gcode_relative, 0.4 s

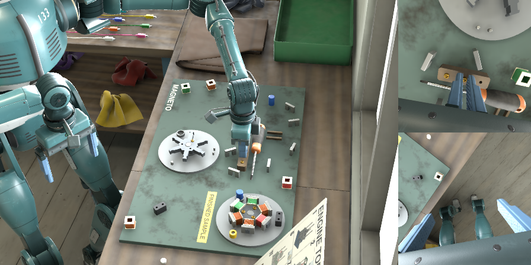R 408 -84 256, 0 0 -100, 0 -100 0, 110. L 487 375 44, 0 1 -100, -63 78 0, 8. Base. Camera 1441 -525 1301, -58 46 -67, 65 76 -5

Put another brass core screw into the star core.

T2 G91 G1 X-1.0 Y-0.8 Z23.6 A0.0 B0.1 C3.3 S0.0
